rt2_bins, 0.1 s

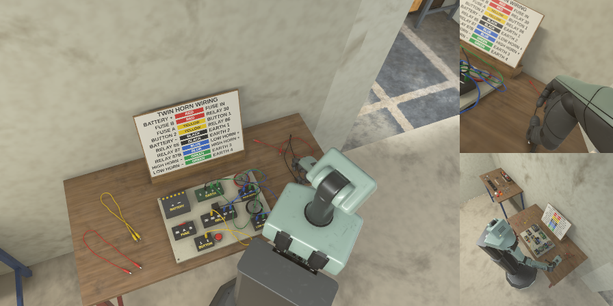R 532 158 83, -1 33 -94, 58 77 26, 12, tips 22 35 129, 24 78 131, 8 52 89, -13 48 80. Base. Camera -411 11 1574, 49 26 -83, 51 -86 3

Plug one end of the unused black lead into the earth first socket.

0 128 125 119 131 129 127 229 128 128 128 128 128 128 128 128 128 128 128 128 128 128 128
